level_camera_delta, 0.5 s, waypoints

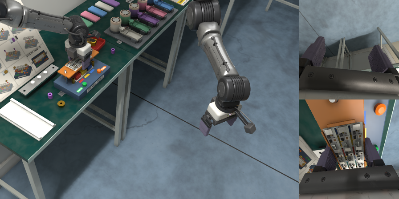R -186 928 992, 0 100 0, 86 0 -51, 58. L 319 810 623, 0 100 0, -88 0 -48, 94. Base. Camera 1022, 9 75 66, 99 -12 0

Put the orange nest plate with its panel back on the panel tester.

R500513500500500500489 B500500500
